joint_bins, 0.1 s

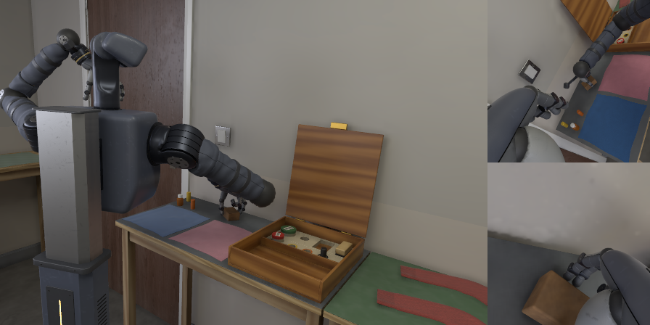R joints 48 40 -63 104 23 -106 100, 532 -257 30, -3 -2 -100, 60 -80 0, 63, tips 14 8 124, 24 86 125, 7 86 125, -10 40 66, -21 39 59. L joints 111 60 -46 119 -52 95 -162, 300 181 483, -1 -4 -100, -47 88 -3, 96, tips 15 12 123, 21 -106 124, 4 -106 125, -13 -107 122, -28 -104 102. Torso joints 698. Base. Camera -856 -607 564, 95 21 -22, 23 -97 6

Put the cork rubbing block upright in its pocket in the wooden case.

128 128 128 128 128 128 128 143 128 129 128 128 128 128 128 127 128 128 128 128 128 128 128 128 128 128 128 128 128 128 255 128 128 128 128 128 128 128 128 128 128 128 128 128 128 128 128 128 128 128
